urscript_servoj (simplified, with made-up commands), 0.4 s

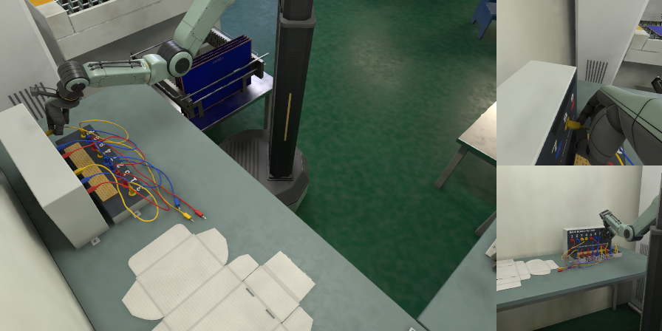R joints -41 42 69 -25 -88 102, 698 438 904, 24 47 -85, 60 -76 -26, 0, tips 16 45 129, 24 67 131, 8 54 76, -13 51 68. Torso joints 595. Base. Camera 28 1259 1761, 1 -63 -78, -100 -2 0
servoj([-0.7169, 0.7324, 1.2035, -0.4340, -1.5324, 1.7755])
rq_move(255)
set_thumb([0.016, 0.045, 0.129])
set_index([0.024, 0.067, 0.131])
set_middle([0.008, 0.054, 0.076])
set_ring([-0.013, 0.051, 0.068])
set_torso([0.595])
set_base([0.000, 0.000, 0.0000])

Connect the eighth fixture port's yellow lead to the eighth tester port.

servoj([-0.7174, 0.6973, 1.2789, -0.4330, -1.5582, 1.7585])
set_thumb([0.026, 0.075, 0.109])
set_index([0.031, 0.038, 0.109])
set_base([0.000, 0.000, 0.0004])
